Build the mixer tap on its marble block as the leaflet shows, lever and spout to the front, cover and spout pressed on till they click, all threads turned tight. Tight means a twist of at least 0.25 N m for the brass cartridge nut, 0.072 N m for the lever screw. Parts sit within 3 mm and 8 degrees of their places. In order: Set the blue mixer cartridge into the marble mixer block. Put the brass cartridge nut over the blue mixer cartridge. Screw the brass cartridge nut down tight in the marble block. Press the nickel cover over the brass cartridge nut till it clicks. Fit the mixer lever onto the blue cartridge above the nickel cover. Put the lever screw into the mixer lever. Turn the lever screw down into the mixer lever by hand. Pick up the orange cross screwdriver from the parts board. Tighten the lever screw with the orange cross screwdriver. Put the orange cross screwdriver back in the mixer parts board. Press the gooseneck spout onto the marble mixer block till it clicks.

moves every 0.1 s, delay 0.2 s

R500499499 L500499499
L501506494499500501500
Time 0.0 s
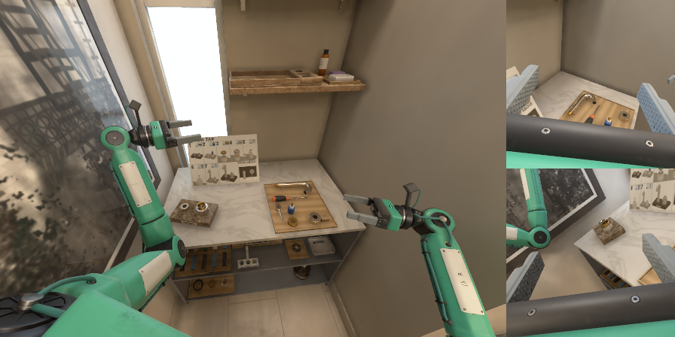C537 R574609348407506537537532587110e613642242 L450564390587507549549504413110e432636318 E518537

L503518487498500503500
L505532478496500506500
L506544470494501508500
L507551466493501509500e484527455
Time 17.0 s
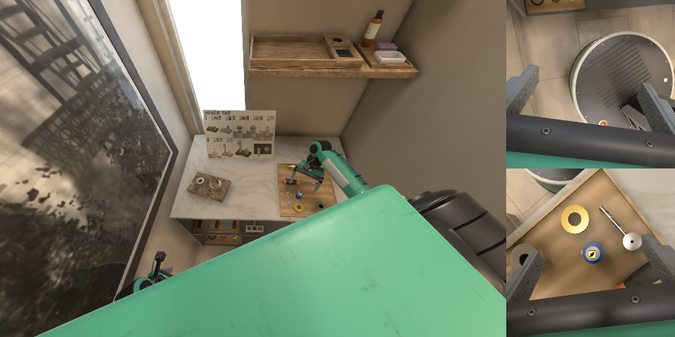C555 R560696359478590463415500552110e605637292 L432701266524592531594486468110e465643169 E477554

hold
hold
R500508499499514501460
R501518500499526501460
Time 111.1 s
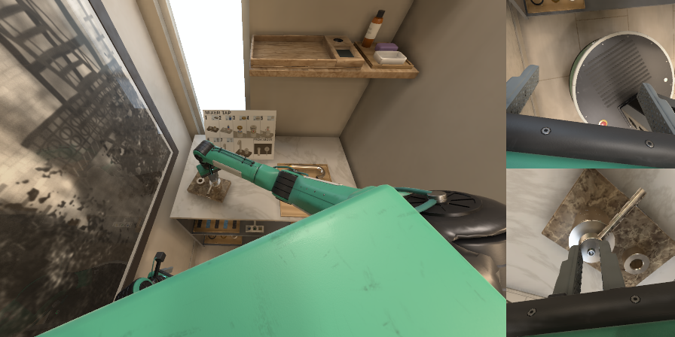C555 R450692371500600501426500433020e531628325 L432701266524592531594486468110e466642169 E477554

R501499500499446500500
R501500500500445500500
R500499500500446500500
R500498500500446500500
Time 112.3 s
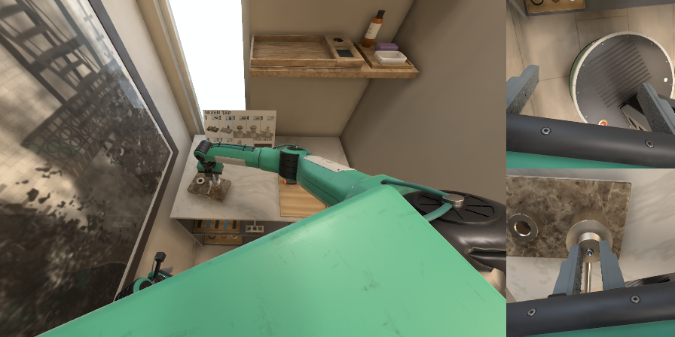C555 R450693371500600500598500521020e534615338 L432701266524592531594486468110e466642169 E477554

R500499499500446500500
R500499498500449500500
R500499499500469500500
R500499500500490500481
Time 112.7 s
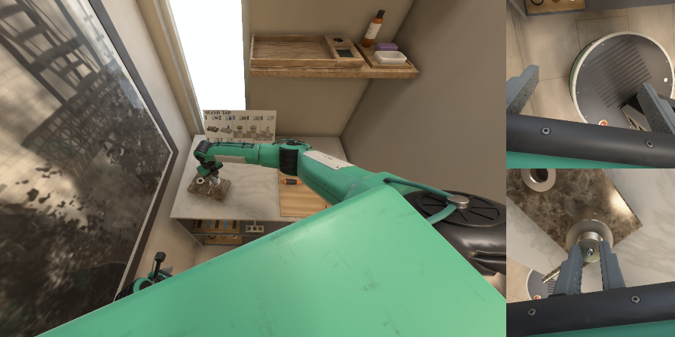C555 R449693371500600501560500580020e534611340 L432701266524592531594486468110e466642169 E477554

hold
hold
R501499499
R501499499500504500500
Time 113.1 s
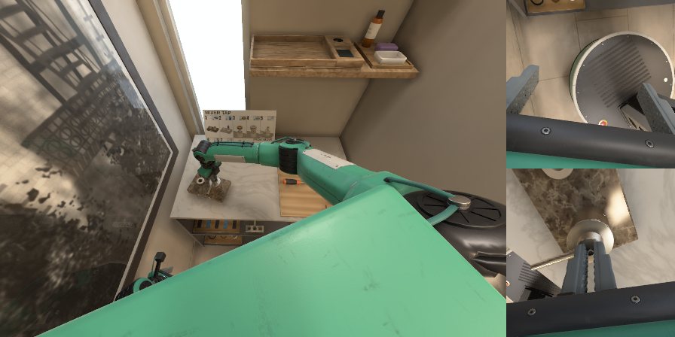C555 R449693371500600500553500585008e534611340 L432701266524592531594486468110e466642169 E477554

R501499499500523500500
R501499499500544500500e499504497
R501499500500552500500
R502499500500554500500
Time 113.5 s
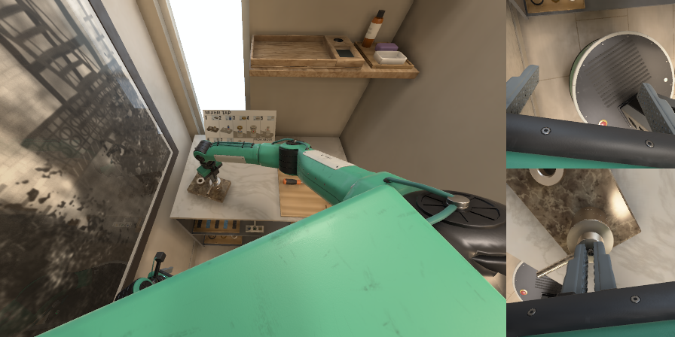C555 R449693371500600500579500561008e534612340 L432701266524592531594486468110e466642168 E477554

R502499500501554500500
R502499499501554500500
R502499499500554501500
R502499499500554501500
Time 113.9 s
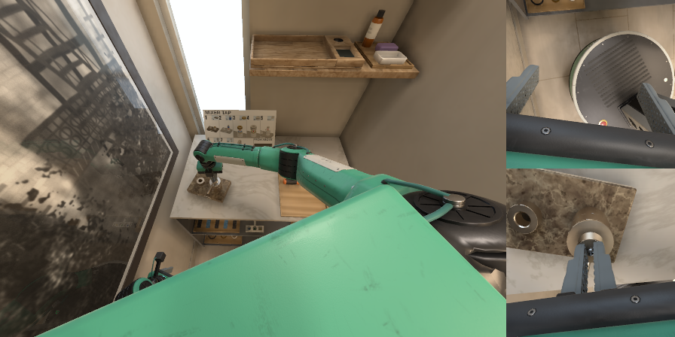C555 R450693371500600501596500472008e534616337 L432701266524592531594486468110e466642168 E477554

R502499499500554500500
R502498499500554500500
R502498499500554500500e497507493
R502498499500554500500
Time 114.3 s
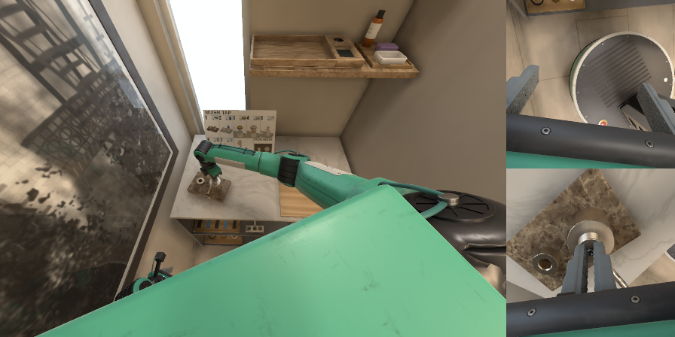C555 R450693371500600500553501415008e534621332 L432701266524592531594486468110e467642168 E477554

R502498499500554500500
R502498498500554500500
R502498498500555500500
R501498498500555500500
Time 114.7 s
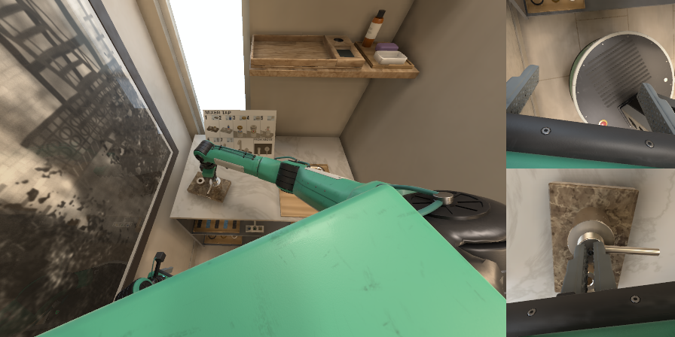C555 R450693371500600500472500404008e533625328 L432701266524592531594486468110e467642168 E477554

R501498498500554500500
R501498499500554500500
R501498499500554500500e492506490
R501497499500554500500
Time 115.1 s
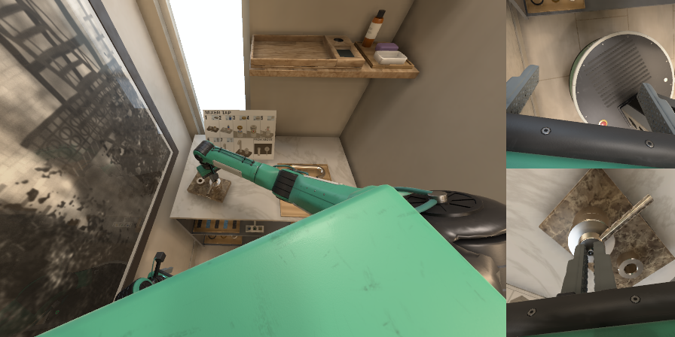C555 R450693371500600500406500466008e530630322 L432701266524592531594486468110e467642168 E477554

R501497499500554500500
R500497499501554500500
R500497499501553500500
R500497500500554501500
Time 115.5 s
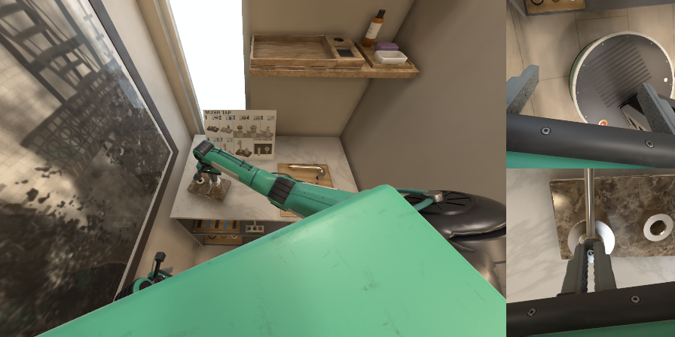C555 R450693370500600501412500547008e526633316 L432701266524592531594486468110e467642168 E477554

R500497500500555501500e489502488
R500497500501550500500
R501497500501531500500
hold
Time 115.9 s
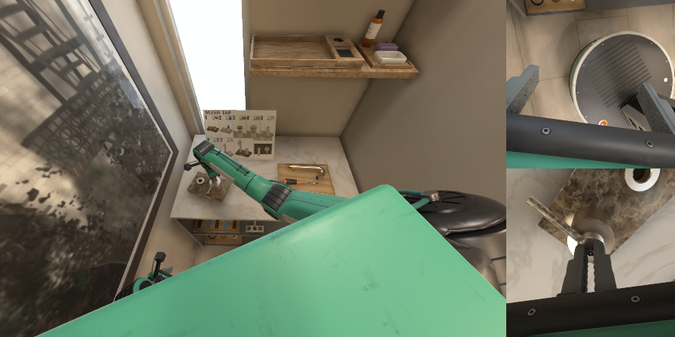C555 R450693371500600500464500593008e521635310 L432701266524592531594486468110e466642169 E477554

hold
hold
R501497500500500500511
hold
hold
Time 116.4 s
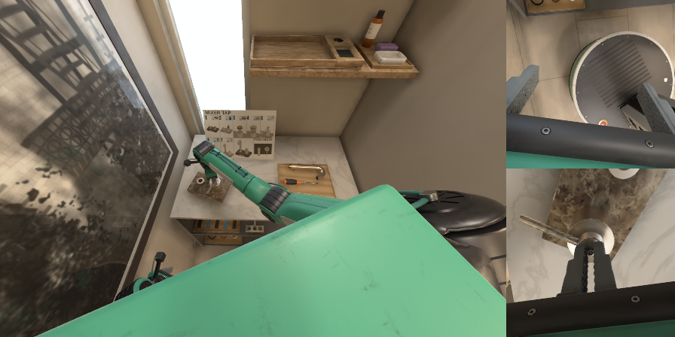C555 R450693371500600500473500596008e520635309 L432701266524592531594486468110e466642169 E477554

hold
R501500498500487500500
R501499498500465500500
R501499499500451500500
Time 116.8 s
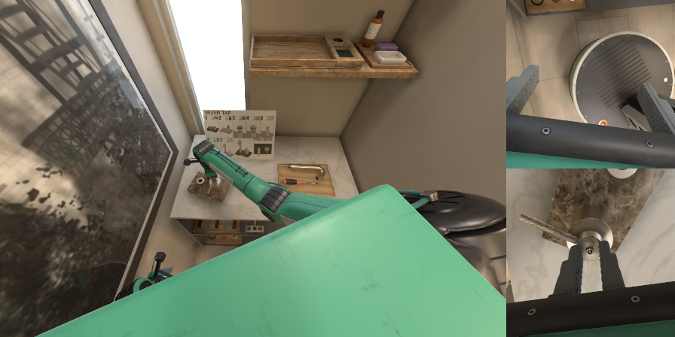C555 R450692371500600500470500595019e521635310 L432701266524592531594486468110e466642169 E477554

R501499499500447500500e512494517
R501499499500446500500
R502499499499446500500
R502499499499446500500
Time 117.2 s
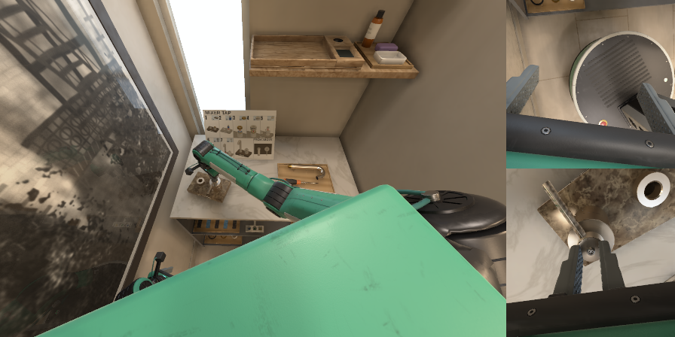C555 R450692371500600501409500540019e526633316 L432701266524592531594486468110e466642169 E477554

R502499499499446500500
R501499499500446500500
R501499500500446500500
R501500499499446500500e506488516
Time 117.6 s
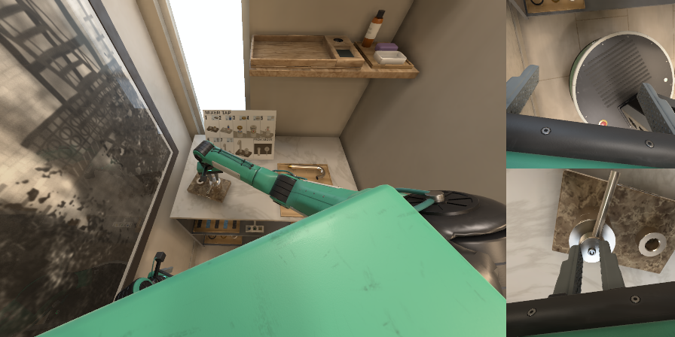C555 R450692371500600500405500469019e530630322 L432701266524592531594486468110e466642169 E477554

R501499500499446500500
R501499500500445499500
R501499500500446500500
R501498500500446500500
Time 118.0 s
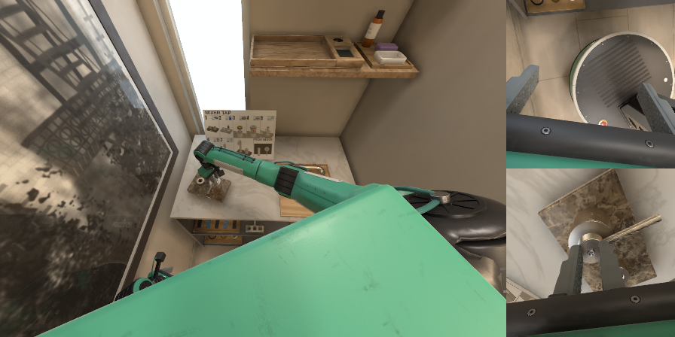C555 R450693371500600500460500409019e532625328 L432701266524592531594486468110e466642169 E477554

R501499500500446500500
R500499500500447500500
R500499500499446500500
R500499500499446500500
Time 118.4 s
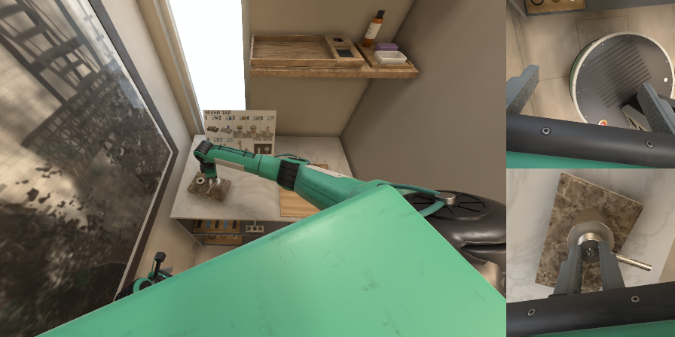C555 R450693371500600501540501409019e534621333 L432701266524592531594486468110e466642169 E477554

R500499499500446500500
R500498499500446500500
R500498499500445500500e498488509
R500499499500445500500
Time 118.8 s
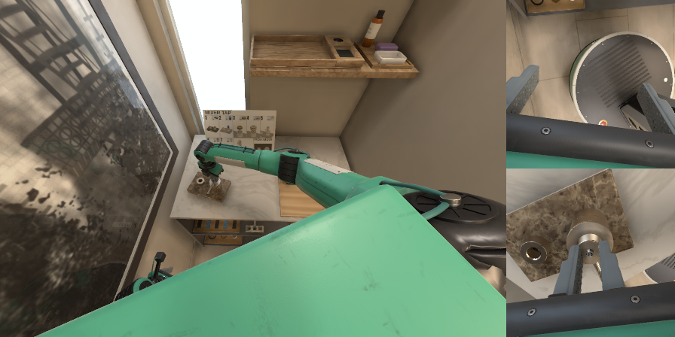C555 R450693371500600500595500469019e534617336 L432701266524592531594486468110e466642169 E477554

R500499500500446500500
R500499499500447500500
R500499499500446500500
R500499499500458500500
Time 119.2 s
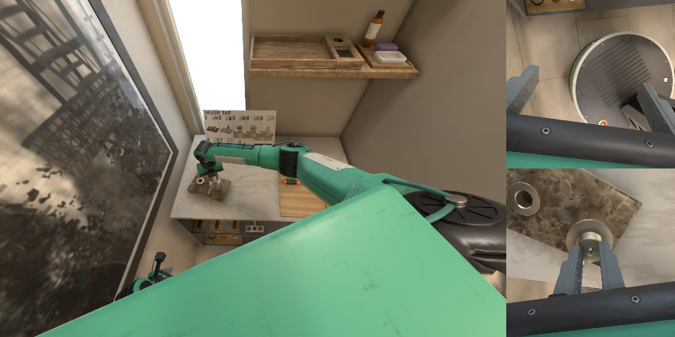C555 R449693371500600500581500559019e534612339 L432701266524592531594486468110e466642169 E477554

R500499499500481500500
R500499498500496500481
hold
R501499499
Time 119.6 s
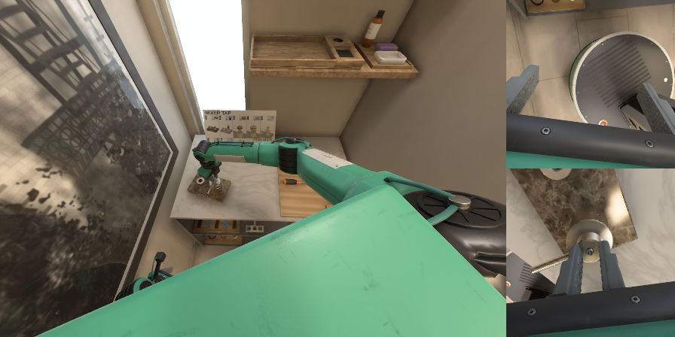C555 R449693371500600501553499585019e533611340 L432701266524592531594486468110e466642169 E477554

hold
R501499500500512500500
R501499500500535500500
R501499500500550500500e499505496
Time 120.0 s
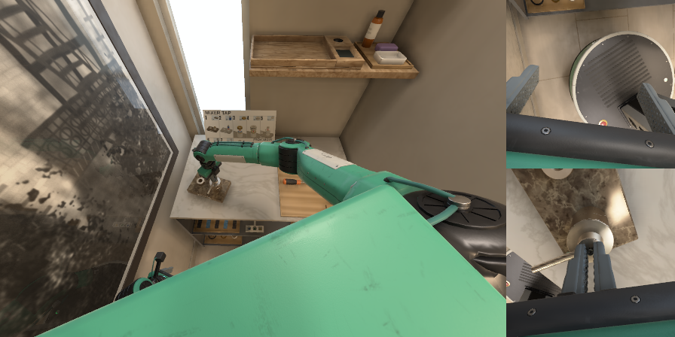C555 R449693371500600500559500580008e534611340 L432701266524592531594486468110e466642169 E477554

R501499500500553500500
R502499500501554500500
R502499500501555500500
R502499500501554500500
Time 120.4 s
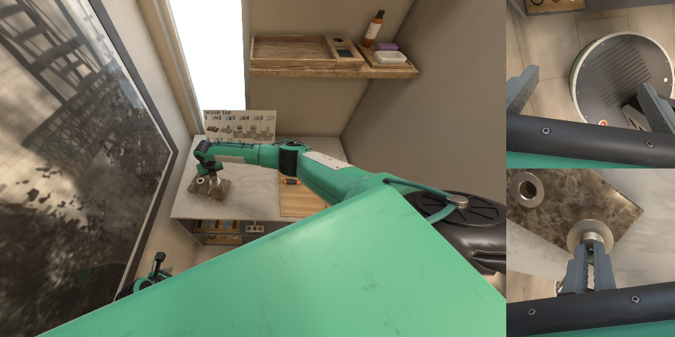C555 R449693371500600500597500524008e534614338 L432701266524592531594486468110e466642169 E477554

R502499500501554500500
R502499499500554500500
R502499499500554501500
R502499499500554500500e499507493
